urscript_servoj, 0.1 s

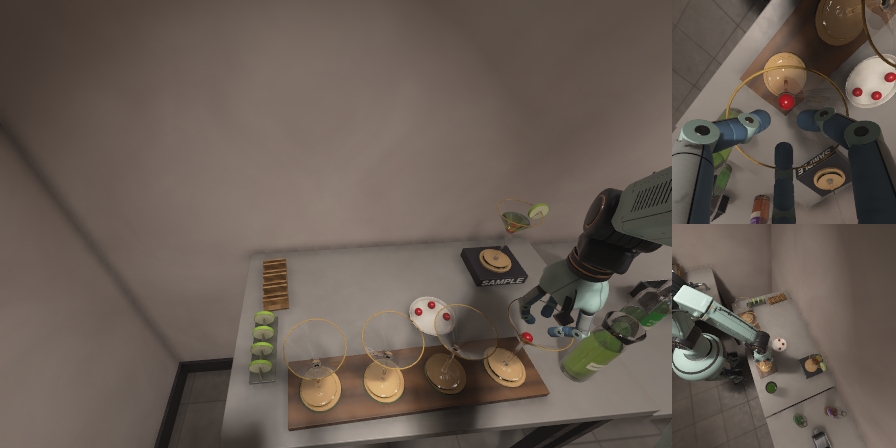R joints 33 11 118 4 47 -50, 338 -217 228, 0 0 -100, 96 26 0, 28, tips 0 -22 146, 19 11 146, -19 11 146. Torso joints 311. Base. Camera 53 204 751, 75 -6 -66, -8 -100 0
servoj([0.5724, 0.1956, 2.0618, 0.0635, 0.8135, -0.8806])
rq_move(204)
set_thumb([0.000, -0.022, 0.146])
set_index([0.019, 0.011, 0.146])
set_middle([-0.019, 0.011, 0.146])
set_torso([0.311])
set_base([0.000, 0.000, 0.0000])

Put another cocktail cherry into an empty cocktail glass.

servoj([0.5413, 0.1752, 2.0055, 0.0559, 0.8888, -0.8412])
rq_move(202)
set_thumb([0.000, -0.023, 0.146])
set_index([0.020, 0.011, 0.146])
set_middle([-0.020, 0.011, 0.146])
